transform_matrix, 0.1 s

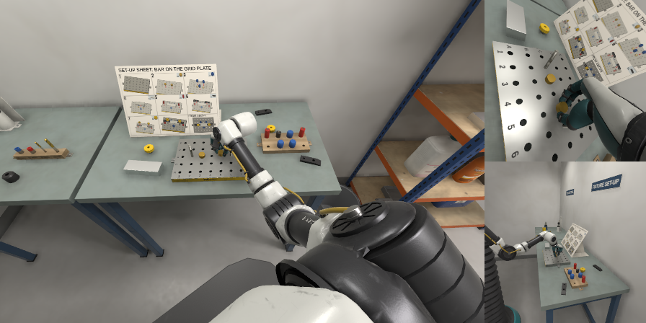R 568 -309 49, 1 0 -100, 98 20 1, 17, tips 15 30 124, 24 63 125, 6 62 125, -10 43 56, -22 42 51. Base. Head -35 50. Camera 55 -49 679, 52 -37 -77, -58 -81 0
matrix: -0.198 0.980 0.006 0.568 0.980 0.198 0.001 -0.309 0.000 0.006 -1.000 0.049; gripper: 0.017; thumb: 0.015 0.030 0.124; index: 0.024 0.063 0.125; middle: 0.006 0.062 0.125; ring: -0.010 0.043 0.056; little: -0.022 0.042 0.051
base: 0.000 0.000 0.000
head: -0.619 0.879

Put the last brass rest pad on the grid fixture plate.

matrix: -0.198 0.980 0.006 0.568 0.980 0.198 0.001 -0.309 0.000 0.006 -1.000 0.043; gripper: 0.003; thumb: 0.017 0.049 0.118; index: 0.022 0.053 0.122; middle: 0.006 0.054 0.122; little: -0.021 0.041 0.051
